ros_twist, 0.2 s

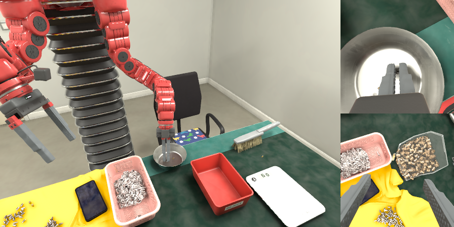R 703 -72 360, 31 35 -88, 89 -43 14, 80. L 525 246 26, 46 -20 -87, -40 -92 0, 5. Camera 1141 55 668, -80 29 -53, 36 93 -4

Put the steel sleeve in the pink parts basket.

right_twist: {linear: {x: 0.012, y: 0.081, z: -0.041}, angular: {x: 0.43, y: -0.09, z: 0.18}}
right_gripper: {position: 0.072}
left_twist: {linear: {x: -0.001, y: 0.001, z: 0.072}, angular: {x: 0.00, y: 0.00, z: 0.00}}
left_gripper: {position: 0.005}
